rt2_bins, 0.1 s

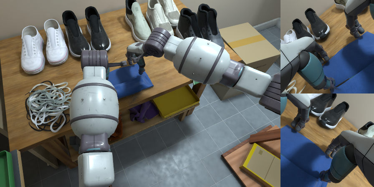R 883 -46 795, -1 0 -100, 99 14 -1, 58, tips 21 19 153, 30 98 155, 6 98 155. L 886 120 795, -1 0 -100, -99 15 1, 59, tips 21 -18 153, 30 -97 155, 6 -98 154. Base. Camera 310 220 1495, 50 -25 -83, -43 -90 1

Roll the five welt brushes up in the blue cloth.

0 128 129 127 128 128 128 127 128 128 128 128 128 128 128 128 128 128 128 126 128 128 128 136 128 131 128 128 127 128 128 128 128 128 128 128
